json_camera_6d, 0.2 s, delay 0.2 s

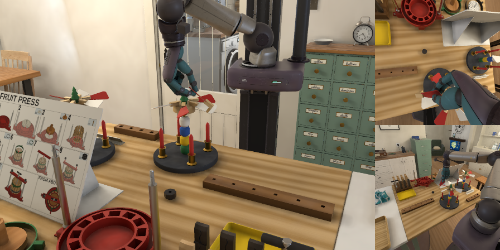R 16 -102 1015, 66 62 44, -69 72 2, 0, tips 15 42 124, 24 54 125, 6 54 125, -10 42 56, -22 41 51. Base. Camera 537, -3 -93 -36
{"arm": {"position": [0.016, -0.102, 1.015], "rotation": [0.308, 0.312, -0.899, -0.690, 0.724, 0.015], "gripper": 0.000, "thumb": [0.015, 0.042, 0.124], "index": [0.024, 0.054, 0.125], "middle": [0.006, 0.054, 0.125], "ring": [-0.010, 0.042, 0.056], "little": [-0.022, 0.041, 0.051]}, "base": [0.000, 0.000, 0.000]}

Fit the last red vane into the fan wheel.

{"arm": {"position": [-0.040, -0.160, 1.047], "rotation": [0.177, 0.155, -0.972, -0.505, 0.862, 0.045], "gripper": 0.000, "thumb": [0.016, 0.054, 0.119], "index": [0.022, 0.048, 0.122], "middle": [0.005, 0.048, 0.121], "ring": [-0.010, 0.042, 0.057], "little": [-0.021, 0.041, 0.051]}, "base": [0.000, 0.000, 0.000]}
